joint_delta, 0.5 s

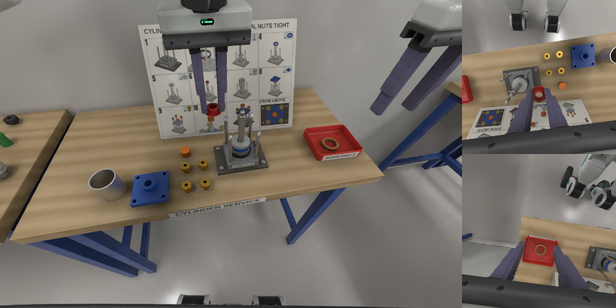R joints 124 54 -105 91 -71 102 -154, 463 -322 198, 0 0 -100, -19 98 0, 62. L joints 109 15 -87 78 -73 102 -103, 473 41 189, -1 1 -100, -19 98 1, 25. Torso joints 280. Base. Head 0 50. Camera 147 1 424, 64 1 -77, 1 -100 0

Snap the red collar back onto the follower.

L499387485384494481492475 B500500500
